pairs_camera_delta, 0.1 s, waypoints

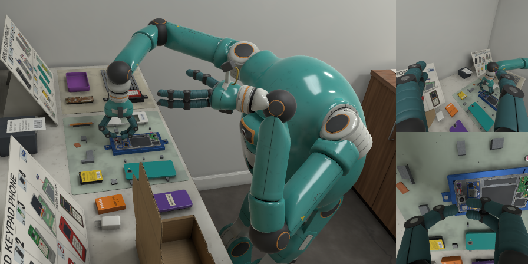R -263 18 1421, -11 84 53, 96 -5 28, 13, tips 0 -15 130, 12 15 131, -12 14 131. L -44 -107 984, -92 -23 32, 39 -47 79, 126, tips 0 75 145, 12 -74 147, -12 -74 147. Base. Camera 846, 10 -84 -54

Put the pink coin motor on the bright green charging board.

R: position x=+12 y=-10 z=+9 rotation rx=+1.8 ry=-20.5 rz=-6.8 thumb thumb_x=+0 thumb_y=+0 thumb_z=+0 index index_x=+0 index_y=+0 index_z=+0 middle middle_x=+0 middle_y=+0 middle_z=+0 | L: position x=+0 y=+0 z=+0 | base forward=+0 left=+0 turn_left=+0.0
